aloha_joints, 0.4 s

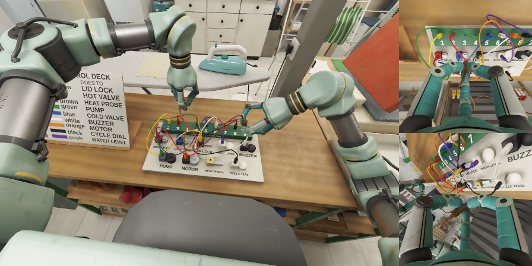R joints 47 34 -30 111 -126 112 -8, 461 -93 999, 0 71 -71, -87 -36 -35, 11, tips 0 -16 132, 11 5 131, -12 6 132. L joints 100 26 -95 88 -116 108 -32, 538 114 1017, 0 0 -100, 50 -86 0, 7, tips 0 12 146, 10 -6 146, -9 -6 146. Torso joints 375. Base. Camera 101 8 1404, 62 7 -78, 12 -99 0
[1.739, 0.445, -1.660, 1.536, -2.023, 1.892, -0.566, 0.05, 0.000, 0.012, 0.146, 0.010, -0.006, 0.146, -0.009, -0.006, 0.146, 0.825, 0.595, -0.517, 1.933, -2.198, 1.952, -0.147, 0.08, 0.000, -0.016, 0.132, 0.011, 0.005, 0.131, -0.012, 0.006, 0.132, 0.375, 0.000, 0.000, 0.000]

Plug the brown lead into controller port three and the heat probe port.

[1.611, 0.393, -1.696, 1.365, -2.060, 1.766, -0.632, 0.18, 0.000, -0.014, 0.130, -0.021, 0.012, 0.120, 0.021, 0.012, 0.120, 0.842, 0.561, -0.565, 1.783, -2.209, 1.895, -0.237, 0.00, 0.000, -0.010, 0.129, 0.011, 0.005, 0.131, -0.007, 0.000, 0.128, 0.375, 0.000, 0.000, 0.000]
